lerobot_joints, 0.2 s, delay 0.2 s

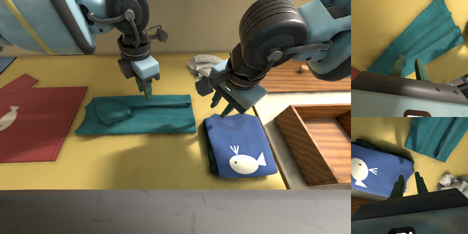R joints 147 37 -104 123 -81 78 -43, 441 -124 93, 10 2 -99, 80 60 9, 29. L joints 136 26 -94 99 -79 92 20, 503 93 95, -4 4 -100, -80 -60 1, 30. Torso joints 270. Base. Head 0 58. Camera 224 0 395, 53 0 -85, 0 -100 0
{"right_j1.pos": 147.3, "right_j2.pos": 36.7, "right_j3.pos": -104.1, "right_j4.pos": 122.8, "right_j5.pos": -81.1, "right_j6.pos": 78.1, "right_j7.pos": -43.0, "right_grip.pos": 26, "left_j1.pos": 136.3, "left_j2.pos": 25.9, "left_j3.pos": -94.0, "left_j4.pos": 99.5, "left_j5.pos": -78.9, "left_j6.pos": 91.9, "left_j7.pos": 20.3, "left_grip.pos": 27, "t1.pos": 269.7, "forward.pos": 0.0, "left.pos": 0.0, "turn_left.pos": 0.0, "pan.pos": 0.0, "tilt.pos": 58.0}

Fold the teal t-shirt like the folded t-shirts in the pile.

{"right_j1.pos": 146.3, "right_j2.pos": 35.4, "right_j3.pos": -103.0, "right_j4.pos": 127.0, "right_j5.pos": -84.9, "right_j6.pos": 77.0, "right_j7.pos": -52.7, "right_grip.pos": 28, "left_j1.pos": 136.5, "left_j2.pos": 19.1, "left_j3.pos": -96.5, "left_j4.pos": 89.9, "left_j5.pos": -77.8, "left_j6.pos": 91.1, "left_j7.pos": 32.6, "left_grip.pos": 29, "t1.pos": 269.6, "forward.pos": 0.0, "left.pos": 0.0, "turn_left.pos": 0.0, "pan.pos": 0.0, "tilt.pos": 58.0}
